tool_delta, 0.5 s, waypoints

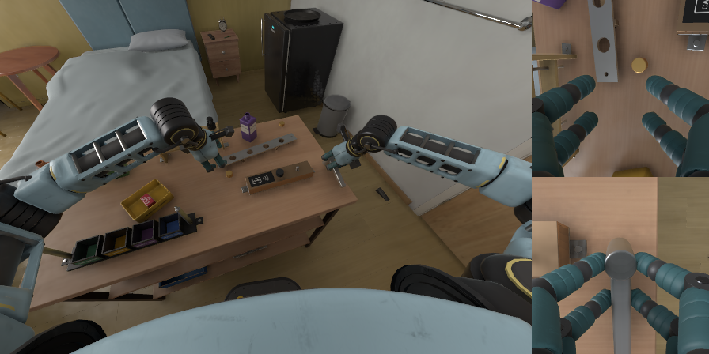R 242 498 411, -12 93 36, 95 0 32, 18, tips 19 -17 129, 19 18 131, -19 14 131, -19 -13 130. L -157 417 374, 7 90 43, 33 38 -86, 41, tips 19 28 131, 19 -28 131, -19 -28 131, -19 28 131. Base. Camera 567, 0 82 57, 100 0 0

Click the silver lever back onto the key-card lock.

R517432480499481501485t499532480i500452461m500455461r500544462 L500500500500500500501t500500499i500500500m500500500r500500500 B500500500
